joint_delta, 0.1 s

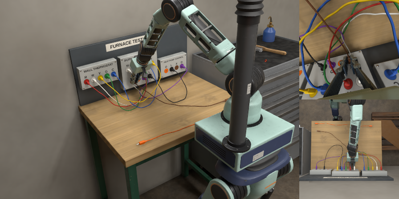R joints -22 45 -18 94 37 9 -23, 720 86 92, 58 0 -82, -1 100 0, 11. Torso joints 407. Base. Camera -622 742 785, 77 -42 -48, -51 -86 -6

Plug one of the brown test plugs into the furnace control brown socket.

R500497502505500497499510 B500500500
